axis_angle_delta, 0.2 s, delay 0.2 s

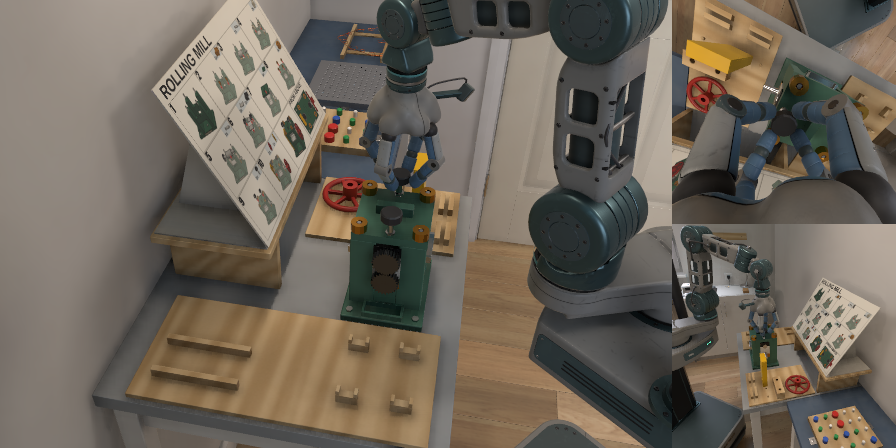R 458 168 199, -1 0 -100, -31 95 0, 33, tips 0 -26 157, 27 0 157, 0 25 157, -27 0 157. Base. Camera -187 835 849, 60 -49 -63, -63 -77 0

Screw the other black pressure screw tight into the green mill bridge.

position: -0.1 -0.1 -0.1; rotation: 0.00 0.00 1.00 56.2; thumb: 0.0 -0.2 0.1; index: -0.4 0.0 0.0; middle: 0.0 -0.1 0.0; ring: 0.3 0.0 0.1
base: 0.0 0.0 0.0
